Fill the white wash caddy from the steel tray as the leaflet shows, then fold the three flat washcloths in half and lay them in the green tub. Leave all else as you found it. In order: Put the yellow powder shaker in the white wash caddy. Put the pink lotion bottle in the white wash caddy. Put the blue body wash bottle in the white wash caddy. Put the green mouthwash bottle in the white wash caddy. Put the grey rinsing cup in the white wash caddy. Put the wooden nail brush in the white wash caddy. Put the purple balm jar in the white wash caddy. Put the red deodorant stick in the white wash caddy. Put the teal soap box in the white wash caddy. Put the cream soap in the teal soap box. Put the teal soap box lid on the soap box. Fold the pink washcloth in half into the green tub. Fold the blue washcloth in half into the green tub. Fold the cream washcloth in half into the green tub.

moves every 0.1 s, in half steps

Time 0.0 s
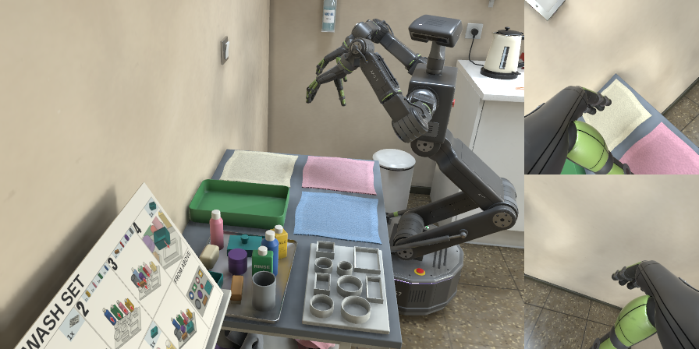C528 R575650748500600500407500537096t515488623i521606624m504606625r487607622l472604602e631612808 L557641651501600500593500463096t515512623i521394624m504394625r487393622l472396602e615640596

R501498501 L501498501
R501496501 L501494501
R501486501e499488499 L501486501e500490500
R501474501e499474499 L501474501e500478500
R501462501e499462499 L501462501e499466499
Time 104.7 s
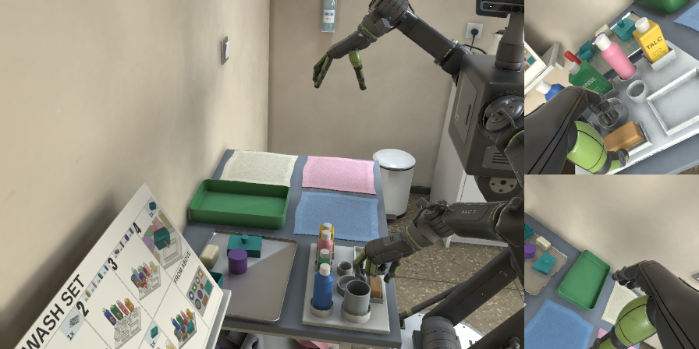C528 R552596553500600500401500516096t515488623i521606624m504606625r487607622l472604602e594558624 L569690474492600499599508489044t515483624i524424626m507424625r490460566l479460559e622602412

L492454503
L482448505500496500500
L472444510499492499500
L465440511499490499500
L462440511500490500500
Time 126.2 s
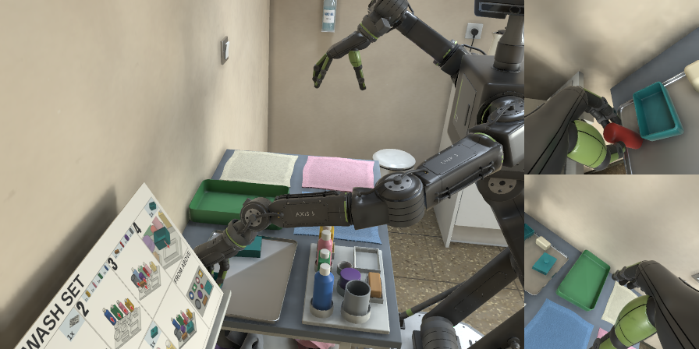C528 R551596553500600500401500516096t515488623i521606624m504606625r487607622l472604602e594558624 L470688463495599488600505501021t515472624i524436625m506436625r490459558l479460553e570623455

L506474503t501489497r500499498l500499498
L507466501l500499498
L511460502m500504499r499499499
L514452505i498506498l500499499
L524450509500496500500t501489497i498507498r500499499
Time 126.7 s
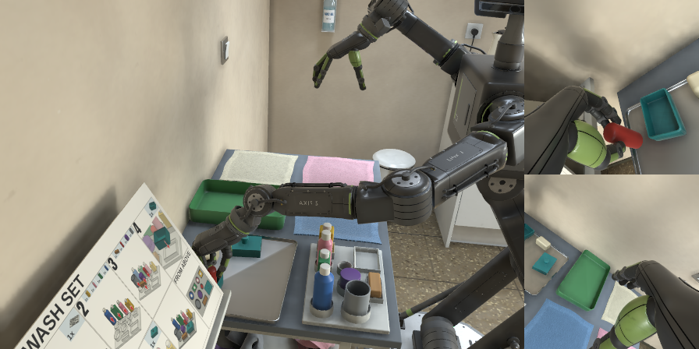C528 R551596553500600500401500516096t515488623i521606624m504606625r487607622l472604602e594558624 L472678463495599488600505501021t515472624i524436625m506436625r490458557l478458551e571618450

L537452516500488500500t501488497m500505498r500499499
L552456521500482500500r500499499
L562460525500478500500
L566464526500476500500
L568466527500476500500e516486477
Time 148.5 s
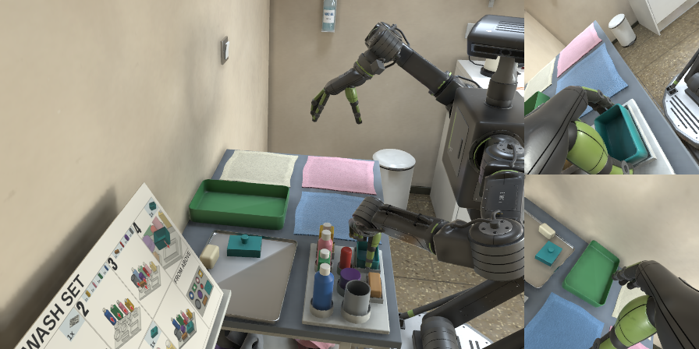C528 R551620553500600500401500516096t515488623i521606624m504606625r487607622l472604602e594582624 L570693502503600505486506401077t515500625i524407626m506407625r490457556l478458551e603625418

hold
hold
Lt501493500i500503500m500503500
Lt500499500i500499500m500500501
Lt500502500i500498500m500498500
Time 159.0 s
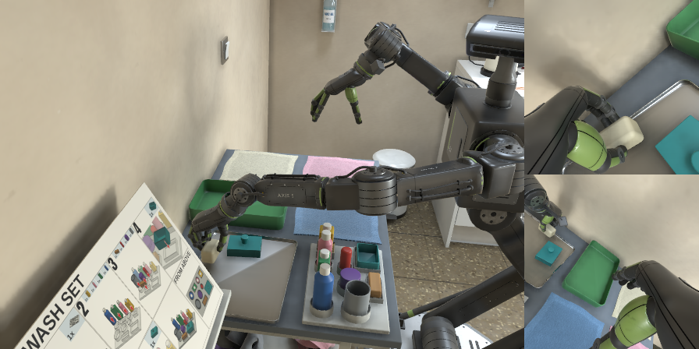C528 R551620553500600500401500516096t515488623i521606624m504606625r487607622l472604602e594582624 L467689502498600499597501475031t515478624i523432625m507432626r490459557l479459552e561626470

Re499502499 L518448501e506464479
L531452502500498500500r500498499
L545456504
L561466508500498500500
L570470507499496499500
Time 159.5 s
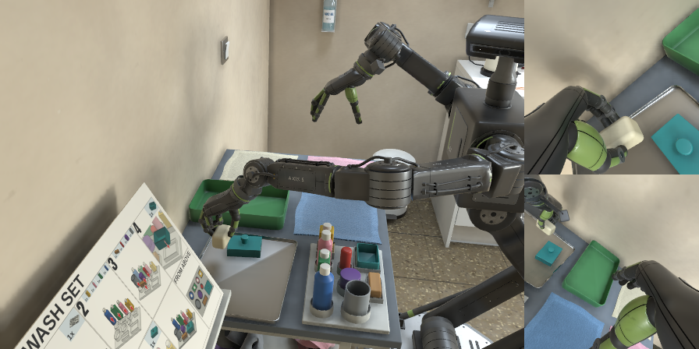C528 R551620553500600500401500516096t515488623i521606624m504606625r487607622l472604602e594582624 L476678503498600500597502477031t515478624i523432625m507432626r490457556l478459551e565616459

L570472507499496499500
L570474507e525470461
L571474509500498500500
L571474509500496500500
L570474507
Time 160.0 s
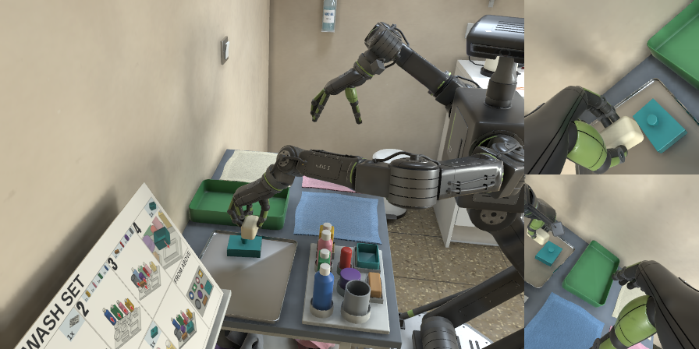C528 R551620553500600500401500516096t515488623i521606624m504606625r487607622l472604602e594582624 L494671505497600499598502480031t515478624i523432625m507432626r490457556l478459551e572609447

L570474507499498499500
L570474507499496499500t502486498e523484475
L570472507e523482478
L567474507501496499500e522486479
L561476508e519490482
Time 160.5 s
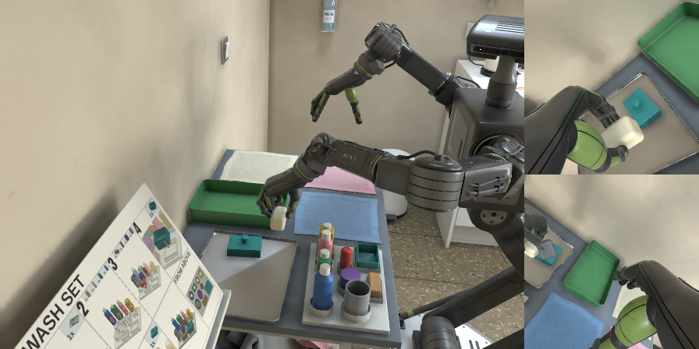C528 R551620553500600500401500516096t515488623i521606624m504606625r487607622l472604602e594582624 L512665506498600499599502483031t516478625i523431625m507432626r490457556l478459551e579605439

L555478508499498499500
L548482507
L540486504499498499500
L531488504
L524490503
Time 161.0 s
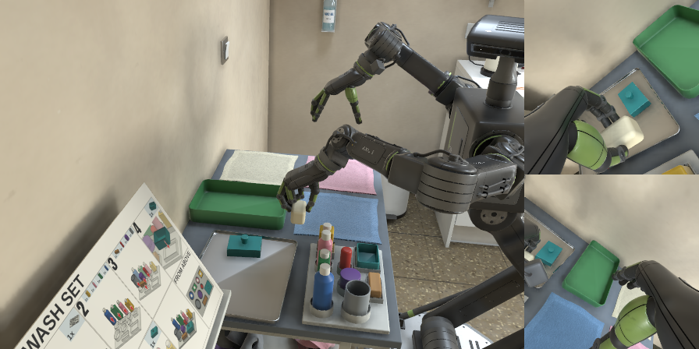C528 R551620553500600500401500516096t515488623i521606624m504606625r487607622l472604602e594582624 L524661507498600499599502485031t516478625i523431625m507432626r490457556l478459551e583603436

L514492502500500500500
L507494501
hold
hold
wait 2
L502498504
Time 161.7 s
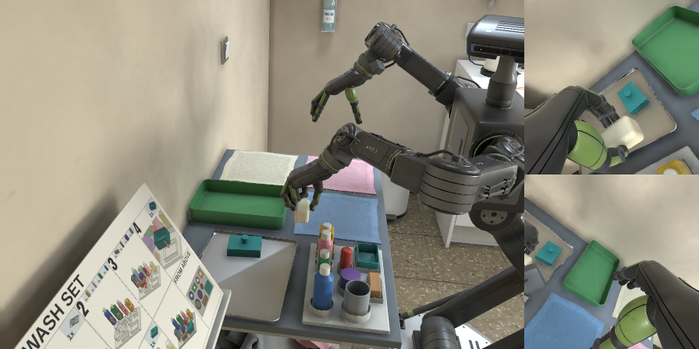C528 R551620553500600500401500516096t515488623i521606624m504606625r487607622l472604602e594582624 L525660507498600499599501485031t516478625i523431625m507432626r490457556l478459551e583603435

hold
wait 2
Lt500486497i500506499
L503498500
L501498499 B500499501
L501498499 B500497501
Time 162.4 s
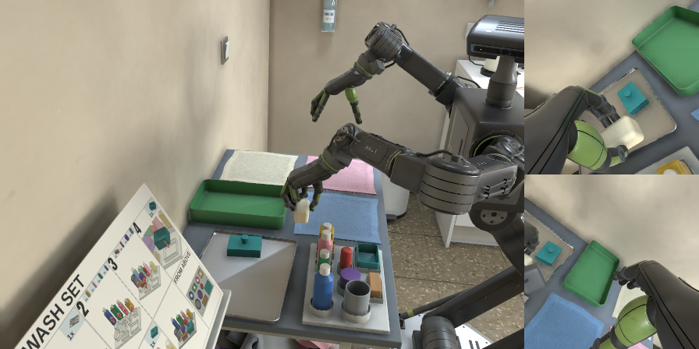C528 R551620553500600500401500516096t515488623i521606624m504606625r487607622l472604602e594582624 L525661507498600499599501485031t516478625i524431625m507432626r490457556l478459551e583603435

L500496497 B500496502
L501496499 B501496502
L501496496 B501495502
L500496494500502500500 B501494502
L498496493 B500493503
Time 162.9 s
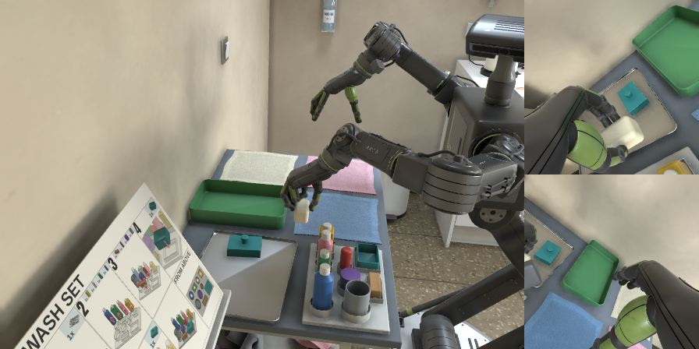C528 R551620555500600500401500516096t515488623i521606624m504606625r487607622l472604602e593582626 L525661507499600499599501485031t516478625i524431625m507432626r490457556l478459551e585604436

L500496492 B500493503
L501496490 B501492503
L500498492500502500500 B501491503
L497498492 B501490504
L498498490499502501500 B501490505
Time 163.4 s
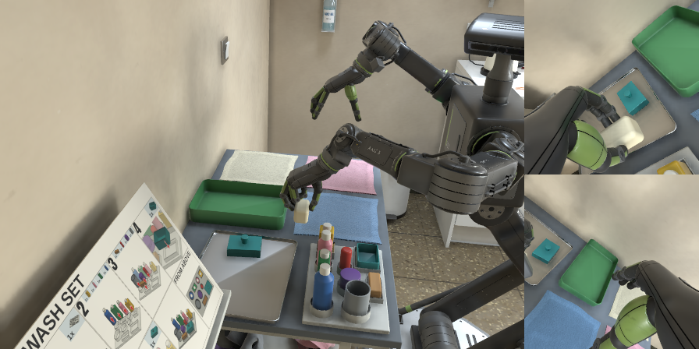C528 R552620558500600500401500514096t515488623i521606624m504606625r487607622l472604602e593582630 L525661507499600499599501485031t516478625i524431625m507432626r490457556l478459551e588605438

L498496487499502501500 B501489505
L498496485500502500500 B501488505
L498496487500502500500 B501487505
L498496487500502500500 B501487505
L497498486500502500500e511500491 B501487505
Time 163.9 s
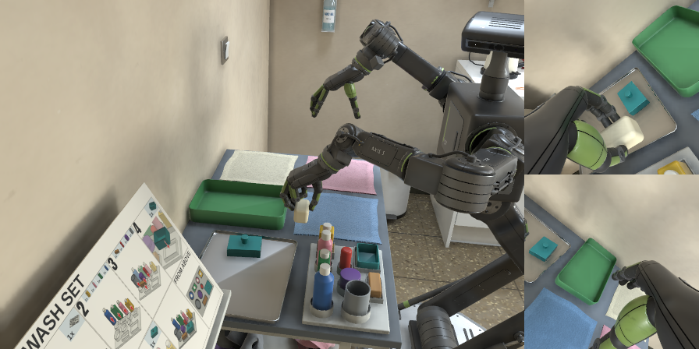C528 R552620562500600500401500513096t515488623i521606624m504606625r487607622l472604602e592582635 L525661507498600499599501485031t516478625i524431625m507432626r490457556l478459551e593606441

L497496483e512502490 B502486506
L497496483500502500500e511502491 B502485506
L497498483500504500500 B502485506
L495496485 B501485506
L498496482500502500500 B501484507
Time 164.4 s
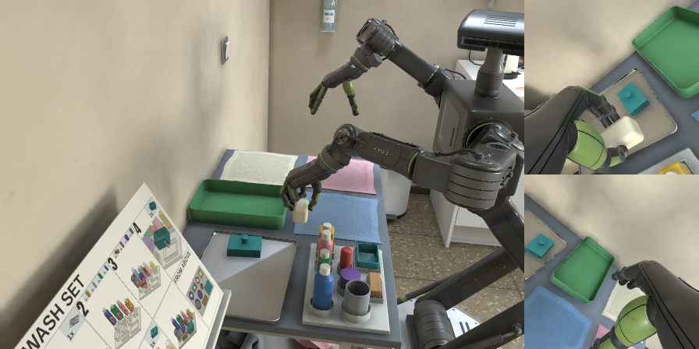C528 R552620568500600500401500510096t515488623i521606624m504606625r487607622l472604602e590582641 L525661507498600499599501485031t516478625i524431625m507432626r490457556l478459551e599607445

L498496482500502500500 B502484507
L496496480499504501500 B502483507
L494498480 B502483507
L495498482500502500500 B501483507
L497496483500502500500 B502483507
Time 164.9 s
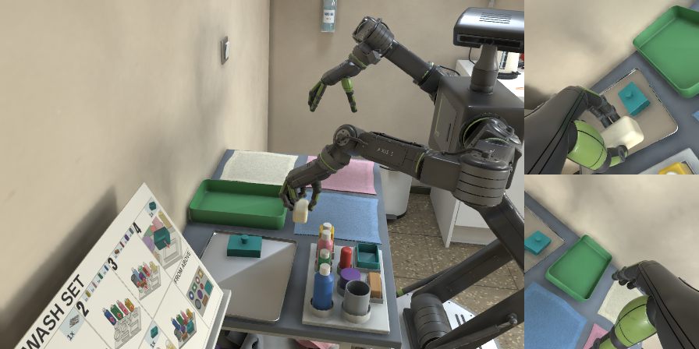C528 R552620574500600500400500508096t515488623i521606624m504606625r487607622l472604602e588582649 L525661507498600499599501485031t516478625i524431625m507432626r490457556l478459551e605609451

L496496480500504500500 B502482507
L495496479 B502482507
L495498482500502500500 B501483507
L495496482500504500500 B502483507
L495496479 B502483507
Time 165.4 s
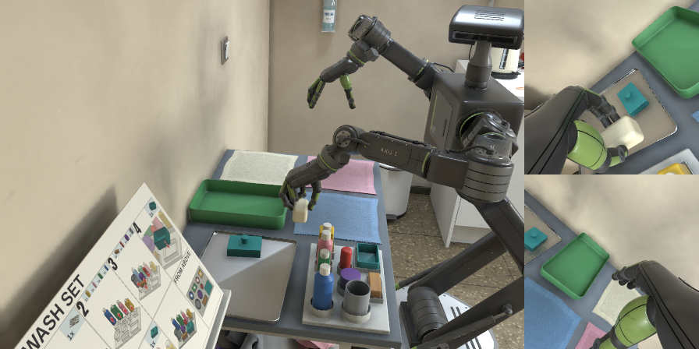C528 R552620581500600500400500505096t515488623i521606624m504606625r487607622l472604602e586582656 L525661507499600499599501485031t516478625i524431625m507432626r490457556l478459551e610610458

L495496479499502501500t502486497 B502482507
L496498480499502501500 B501482507
L497496483500504500500 B502483507
L497496483 B502483507
L495496479500502500500 B502483507
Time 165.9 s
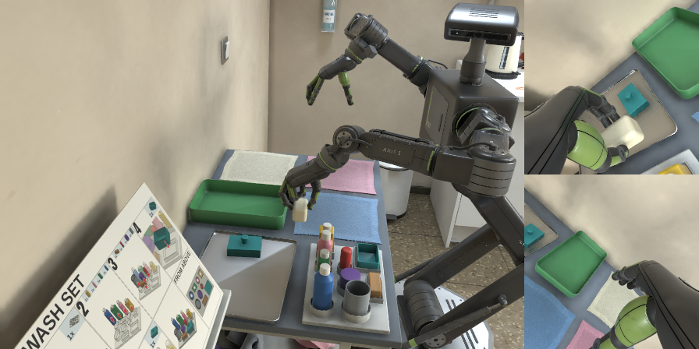C528 R551620588500600500400500502096t515488623i521606624m504606625r487607622l472604602e583582664 L525660508498600499599501485031t517478625i524431625m507432626r490457556l478459551e614611465

L495498482500502500500 B501484507
L497496483499504501500 B501484507
L498496482 B502484507
L497496483500502500500e503494500 B502484506
L494496483500502500500 B501485506
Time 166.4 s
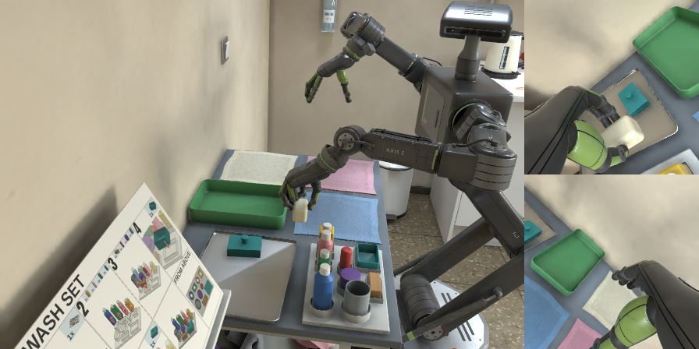C528 R551620593500600500400500500096t515488623i521606624m504606625r487607622l472604602e581582670 L525661507498600499599501485031t517478625i524431625m507432626r490457556l478459551e618612472

L495496485500502500500 B501486506
L498496485500502500500 B502486506
L498498485500502500500 B502487505
L497498486500502500500t500486497 B501487505
L497496489 B501488505
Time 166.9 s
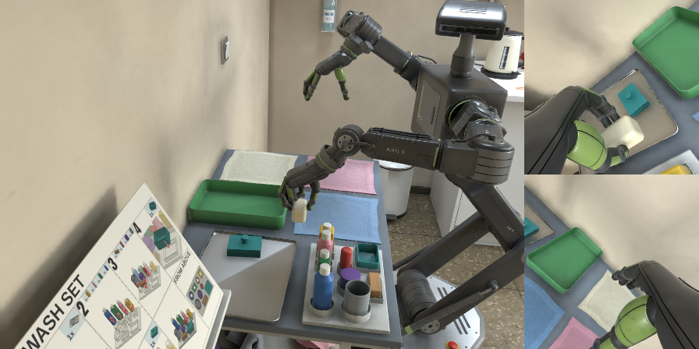C528 R550620599500600500400500498096t515488623i521606624m504606625r487607622l472604602e579582676 L524661507499600499599501485031t517478625i524431625m507432626r490457556l478459551e620612479

L498494487499502501500 B501488505
L500496489 B501489504
L498498490500502500500 B501490504
L498496490 B501490504
L498496490500502500500 B501491504
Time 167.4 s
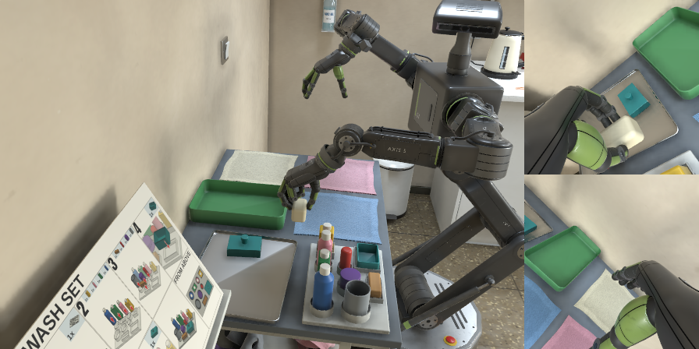C528 R550620603500600500400500496096t515488623i521606624m504606625r487607622l472604602e577582681 L524661507498600499599502485031t516478625i524431625m507432626r490457556l478459551e622612484

L498498493 B501492503
L500496494 B501493503
L500496494500502500500 B500493503
L500496494 B500494503
L501496496 B500495502
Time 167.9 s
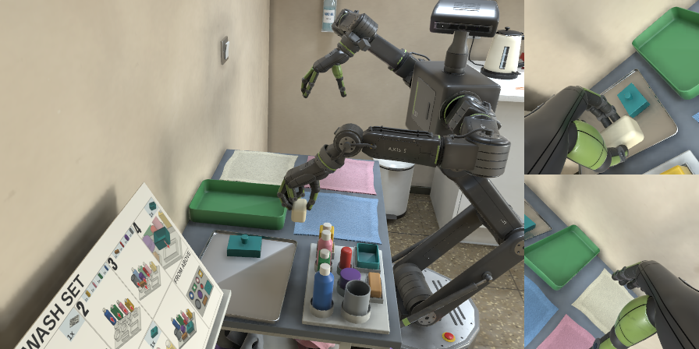C528 R549620605500600500400500495096t515488623i521606624m504606625r487607622l472604602e576582684 L525661507499600499599501485031t516478625i524431625m507432626r490457556l478459551e623612487

L501496499 B501496501
L500498497 B501497501
B500498501
hold
hold
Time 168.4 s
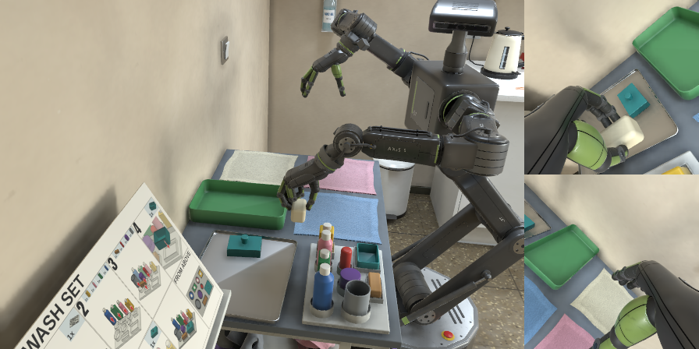C528 R549620607500600500400500495096t515488623i521606624m504606625r487607622l472604602e575582685 L524661508499600499599501485031t516478625i524431625m507432626r490457556l478459551e623612489

hold
hold
hold
L509496503
L518496501
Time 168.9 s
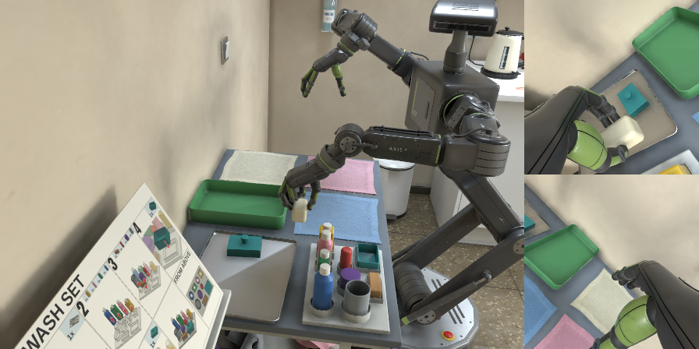C528 R549620607500600500400500495096t515488623i521606624m504606625r487607622l472604602e575582685 L525661508498600499599501485031t516478625i524431625m507432626r490457556l478459551e623613488

L530496497
L538498497
L547498497
L552498497
L561498496
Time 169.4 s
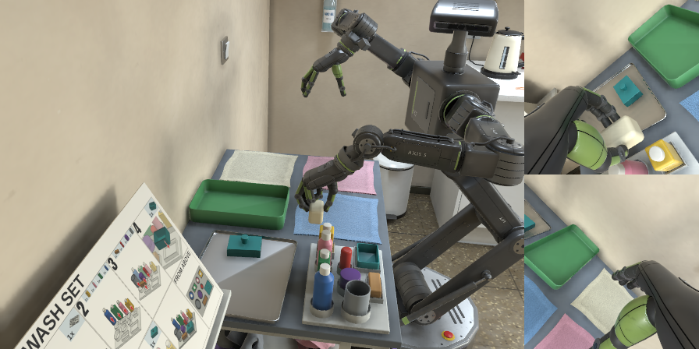C528 R549620606500600500400500495096t515488623i521606624m504606625r487607622l472604602e575582685 L537661506498600499599502485031t516478625i524431625m507432626r490457556l478459551e633616486

L568498495497500500500
L569498493
L569498493
L569500493
L568500495
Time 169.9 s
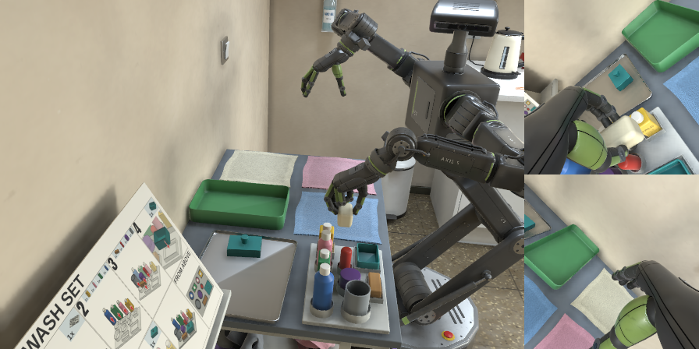C528 R549620607500600500400500495096t515488623i521606624m504606625r487607622l472604602e575582685 L555662504498600498599502485031t516478625i524431625m507432626r490457556l478459551e650625484

L565508495
L556518495e553538511
L547532497500502500500e549538512
L537544499e543528513
L530552497499500499500
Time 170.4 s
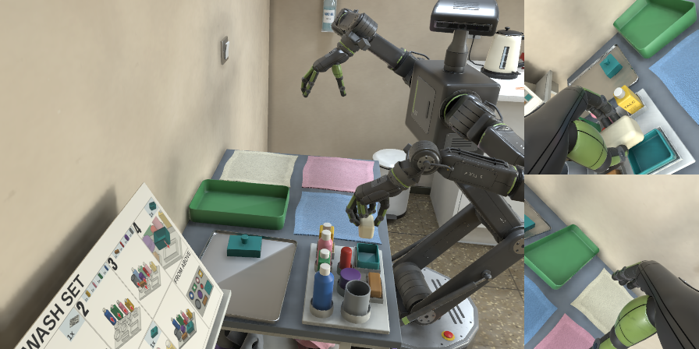C528 R549620607500600500400500495096t515488623i521606624m504606625r487607622l472604602e575582685 L568670502498600498599502484031t516478625i524431625m507432626r490457556l478459551e665633487

L518546498
L510540501
L506534503
L503526503
L501518501
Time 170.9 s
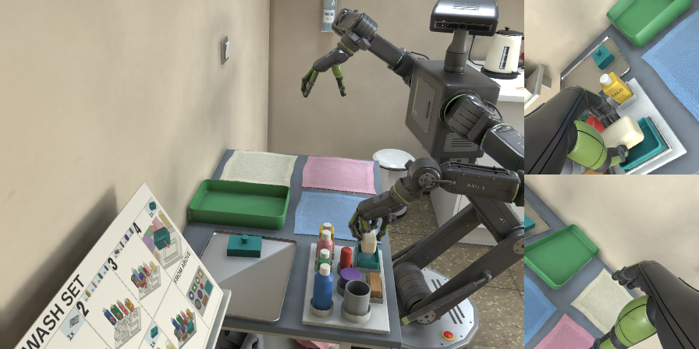C528 R549620607500600500400500495096t515488623i521606624m504606625r487607622l472604602e575582685 L570680502498600498599501484031t516478625i524431625m507432626r490457556l478459551e669634488

L501508501
hold
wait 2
L503500503
L503504503501502501500
L503510503
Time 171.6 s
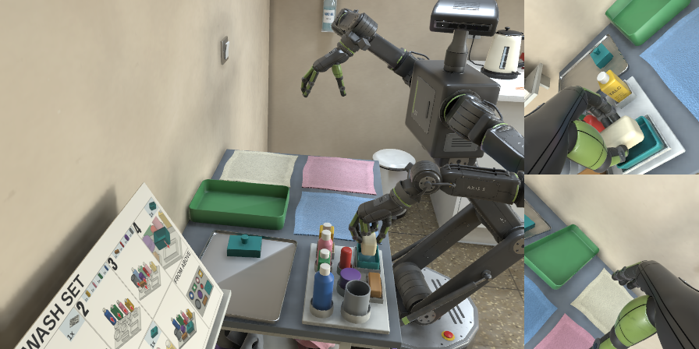C528 R549620607500600500400500495096t515488623i521606624m504606625r487607622l472604602e575582685 L570682502498600498599502484031t516478625i524431625m507432626r490457556l478459551e669634488

L501512501
L501516501
L500520503t499486497
L500520503e500506500
L501516501
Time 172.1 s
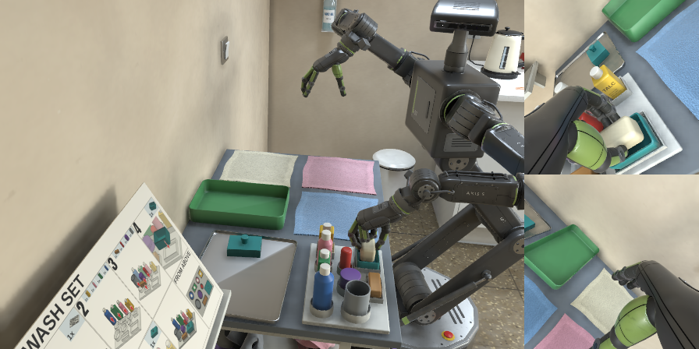C528 R549620607500600500400500495096t515488623i521606624m504606625r487607622l472604602e575582685 L570687502498600498599502484031t515478625i524431625m507431626r490457556l478459551e669635488

L501512501
L501506501
L502502504
hold
hold
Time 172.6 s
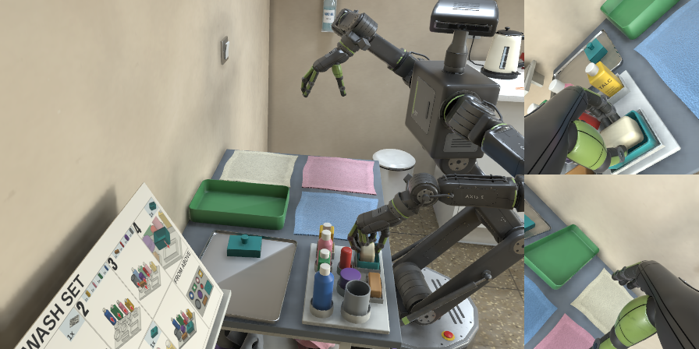C528 R549620607500600500400500495096t515488623i521606624m504606625r487607622l472604602e575582685 L570690502498600498599502484031t515478625i524431625m507431626r490457556l478459551e669635488

hold
L501498501t501493499i499503500m499504499
Lt500499500i500501500m500501500
Lt500502500i500498500m500498500
Lt500504500i500496500m500496500
Lt500504499i500494499m500493499r500501502l500501502
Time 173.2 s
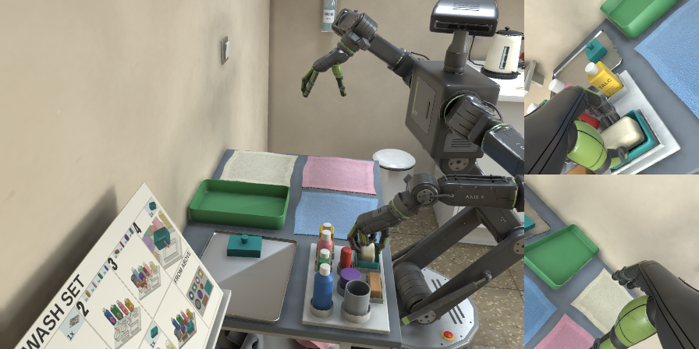C528 R549620607500600500400500495096t515488623i521606624m504606625r487607622l472604602e575582685 L570690502498600498599502484036t515480625i524429626m507429626r490457556l478459551e669635488

Lt500502500i500496500m500495500r500504503l501503503
Li500498500m500498500r500501505l500502505
Li500498500m500499500r500501503
L500486503r500499505l500500502
L500470503l501500502
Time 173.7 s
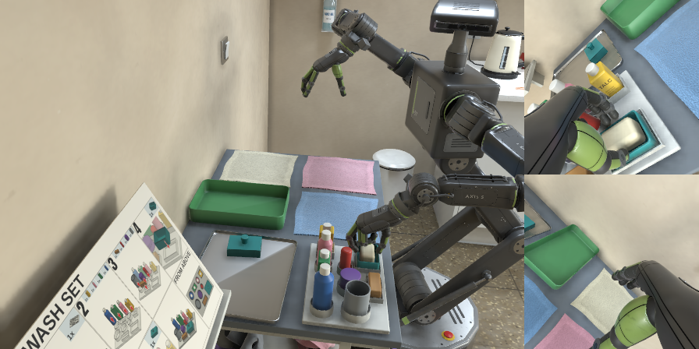C528 R549620607500600500400500495096t515488623i521606624m504606625r487607622l472604602e575582685 L570689502498600498599502484043t515482625i524424625m507424626r490459562l478461556e669635488

L499452504
L496442504r500500502l501500502
L482438511501494499500l500500502
L468440520503488497500r500501501
L451450523503484497500r500501501
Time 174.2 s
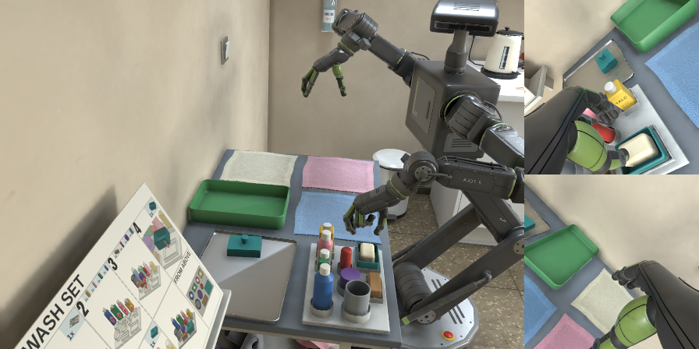C528 R550620607500600500400500495096t515488623i521606624m504606625r487607622l472604602e575582685 L567675504499600499599501488044t515482625i524423625m507424626r490459565l479461559e664632486

L439464525503480497500
L429478524501478499500
L424490520500476500500
L421496517500476500500
L421498517500476500500
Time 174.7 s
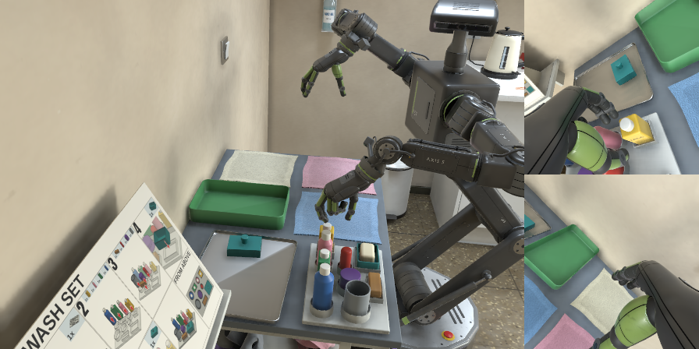C528 R549620607500600500400500495096t515488623i521606624m504606625r487607622l472604602e575582685 L547670509500600501600499508044t515482625i524423625m507424626r490460566l479461559e642621484

L421498517500476500500e411458513
L423498516500476500500e410456520
L421498514499478501500
L424506514499478501500
L424516514501478501500
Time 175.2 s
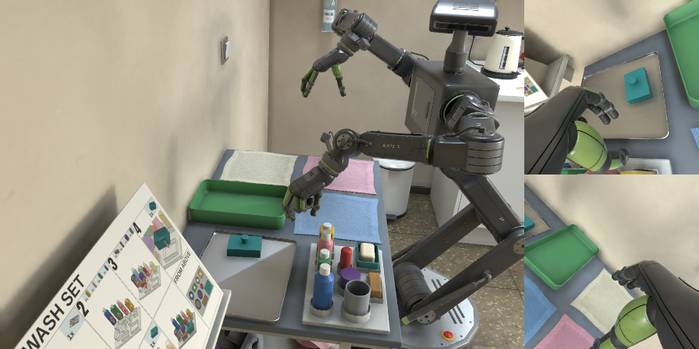C528 R549620607500600500400500495096t515488623i521606624m504606625r487607622l472604602e575582685 L526671513501600500596499529044t515482625i524423625m507424626r490460566l479461559e619612490

L425522513501480501500
L425524510499480501500
L425526510499480501500
L427526511500480500500e421504555
L427524511500480500500
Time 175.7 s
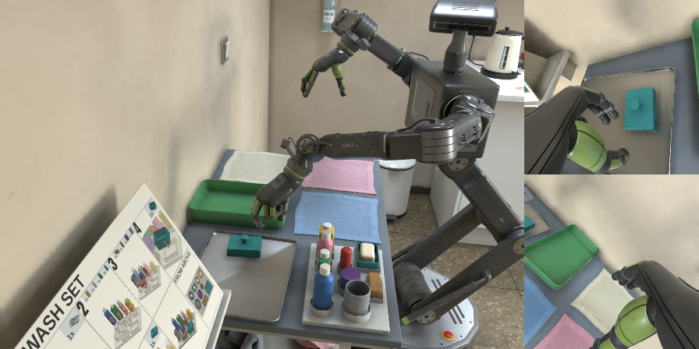C528 R549620607500600500400500495096t515488623i521606624m504606625r487607622l472604602e575582685 L507677515501600501589499545044t515482625i524423625m507424626r490460566l479461559e597612503

L432522511499482501500
L442520509499484501500
L456514506499488501500
L469508504499492501500
L486504503
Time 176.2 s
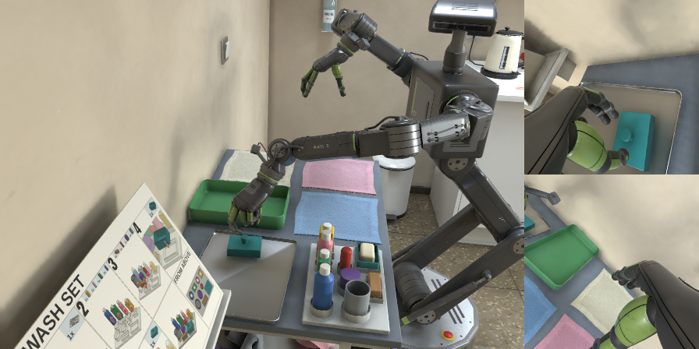C528 R549620607500600500400500495096t515488623i521606624m504606625r487607622l472604602e575582685 L490683517501600501581499558044t515482625i524423625m507424626r490460566l479461559e584617516

L497500503
L501496501500500500500
hold
hold
L501504501t500496500i500504500m500504500
